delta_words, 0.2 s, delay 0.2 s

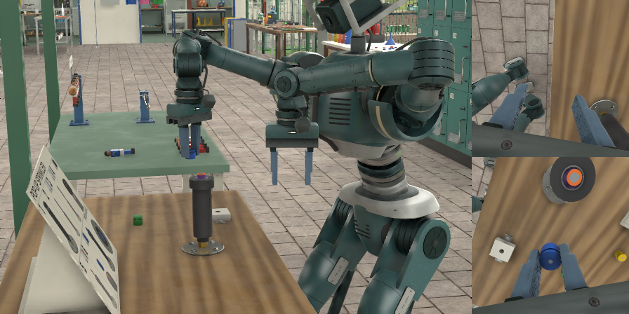R -115 388 1863, 0 100 1, -65 0 -76, 25. L 115 406 1646, -1 100 0, -100 -1 3, 60. Base. Camera 608, 0 21 98, 100 1 0

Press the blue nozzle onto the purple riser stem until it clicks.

R right 27 up 13 near 77 tipaway 0 close 24 L right 0 tipaway 0 B500500500
